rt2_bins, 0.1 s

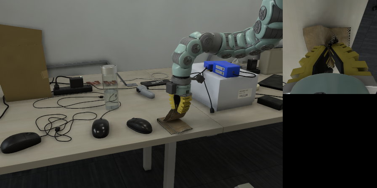R 431 198 68, 0 0 -100, -99 -11 0, 1. Camera -242 732 437, 82 -46 -35, -49 -87 0

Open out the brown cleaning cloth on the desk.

0 140 129 134 128 121 125 251
